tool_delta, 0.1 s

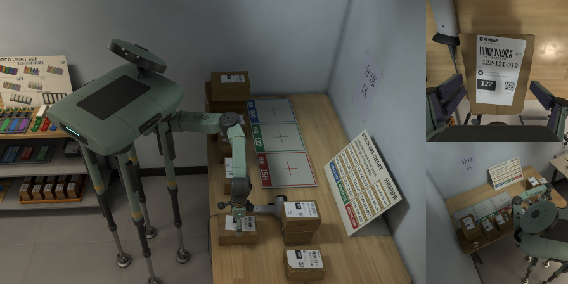R 96 1350 915, 0 100 0, 5 0 -100, 120. Base. Camera 1438, 0 69 73, 100 1 0

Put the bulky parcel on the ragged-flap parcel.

R503488473500500498460 B500500500
